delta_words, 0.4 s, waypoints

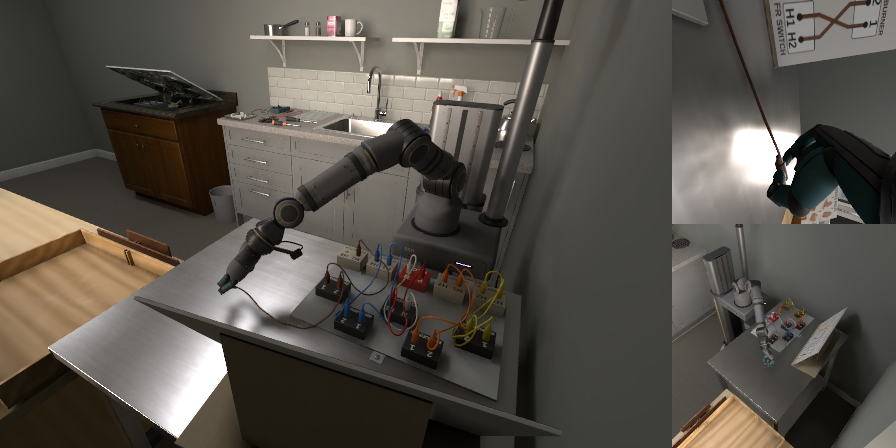R -234 482 577, -57 79 23, -37 0 -93, 2, tips 15 28 90, 15 48 92, 6 37 54. Base. Camera 621, 1 49 87, 100 -1 0

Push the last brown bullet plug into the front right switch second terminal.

R right 40 up 119 away 21 tipnear 6 cw 1 tipright 14 close 1t501508496i502492495m500501499
